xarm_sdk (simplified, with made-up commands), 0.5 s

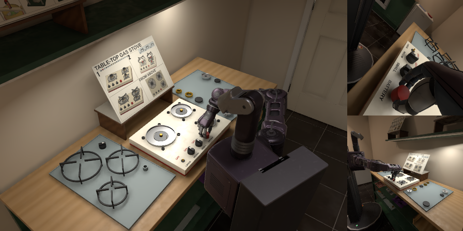R 450 -201 873, 0 0 -100, -26 96 0, 26, tips 13 19 105, 20 58 106, 5 59 106, -8 34 56, -18 33 49. Base. Camera -372 504 1873, 65 -41 -64, -53 -85 0
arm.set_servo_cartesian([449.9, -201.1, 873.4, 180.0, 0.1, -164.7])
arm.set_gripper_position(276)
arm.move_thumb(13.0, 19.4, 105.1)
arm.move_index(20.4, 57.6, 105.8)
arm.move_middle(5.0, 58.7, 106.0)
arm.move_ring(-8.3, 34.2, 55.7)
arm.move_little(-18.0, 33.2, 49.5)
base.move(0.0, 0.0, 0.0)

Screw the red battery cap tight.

arm.set_servo_cartesian([449.1, -201.4, 873.7, 179.9, 0.0, -163.3])
arm.set_gripper_position(89)
arm.move_thumb(14.2, 39.4, 99.1)
arm.move_index(18.3, 48.1, 102.8)
arm.move_middle(5.0, 49.5, 102.3)
arm.move_ring(-8.3, 34.1, 51.1)
arm.move_little(-17.1, 34.1, 46.3)
